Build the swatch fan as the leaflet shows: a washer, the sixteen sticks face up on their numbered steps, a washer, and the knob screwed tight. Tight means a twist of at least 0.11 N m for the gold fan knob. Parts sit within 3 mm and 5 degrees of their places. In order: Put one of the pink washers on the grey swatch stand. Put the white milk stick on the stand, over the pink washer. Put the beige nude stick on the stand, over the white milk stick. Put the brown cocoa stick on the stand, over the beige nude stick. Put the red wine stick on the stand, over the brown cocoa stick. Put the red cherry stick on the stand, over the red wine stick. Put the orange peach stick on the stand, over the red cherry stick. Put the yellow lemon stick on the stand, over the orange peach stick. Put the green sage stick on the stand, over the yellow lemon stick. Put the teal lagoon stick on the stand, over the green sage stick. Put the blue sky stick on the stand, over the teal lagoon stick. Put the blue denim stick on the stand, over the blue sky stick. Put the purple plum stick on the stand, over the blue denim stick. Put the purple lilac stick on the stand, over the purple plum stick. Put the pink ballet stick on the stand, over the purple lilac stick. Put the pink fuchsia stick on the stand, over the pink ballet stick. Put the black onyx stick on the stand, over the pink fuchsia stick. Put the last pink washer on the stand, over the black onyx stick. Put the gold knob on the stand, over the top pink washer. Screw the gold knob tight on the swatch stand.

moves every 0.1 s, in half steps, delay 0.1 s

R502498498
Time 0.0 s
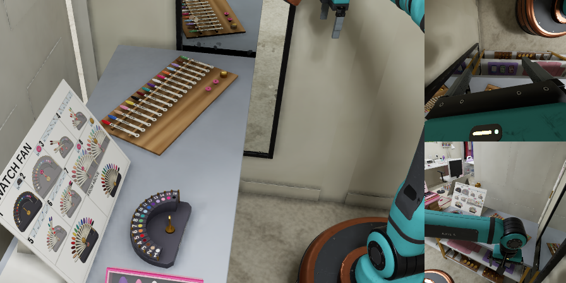C541 R596681594500600500512500401110

E497509
E490533
E479567
E469602
E461628
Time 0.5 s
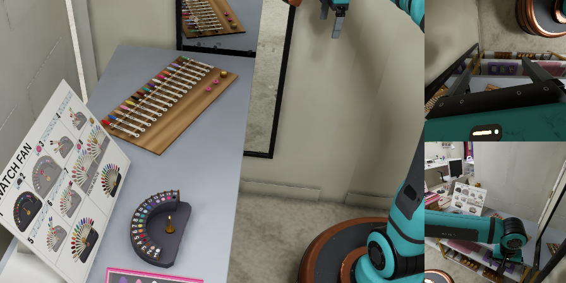C541 R596681594500600500512500401110

E457640
E459635
E465615
E475581
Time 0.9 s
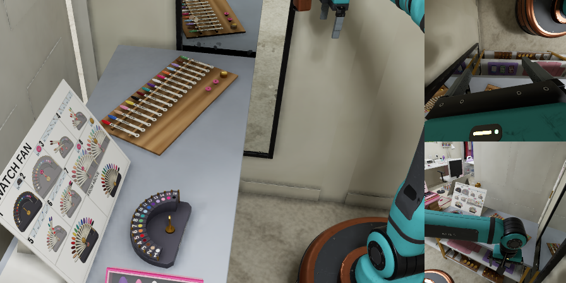C541 R596681594500600500512500401110

hold
hold
hold
hold
